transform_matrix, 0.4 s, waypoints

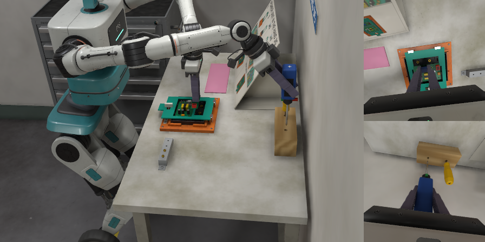R 777 -252 230, 65 0 -76, -1 100 0, 42. L 437 -78 82, 0 0 -100, 1 -100 0, 19. Base. Camera 699 -1531 1000, -18 80 -57, 98 17 -7
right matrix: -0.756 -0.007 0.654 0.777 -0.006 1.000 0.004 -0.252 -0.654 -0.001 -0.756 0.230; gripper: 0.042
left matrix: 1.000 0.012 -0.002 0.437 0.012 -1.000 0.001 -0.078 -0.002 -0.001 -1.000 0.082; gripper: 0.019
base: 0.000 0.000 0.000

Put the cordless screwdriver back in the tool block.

right matrix: -0.756 -0.007 0.655 0.776 -0.006 1.000 0.003 -0.252 -0.655 -0.002 -0.756 0.226; gripper: 0.032
left matrix: 1.000 0.012 -0.001 0.442 0.012 -1.000 0.001 -0.078 -0.001 -0.001 -1.000 0.077; gripper: 0.015
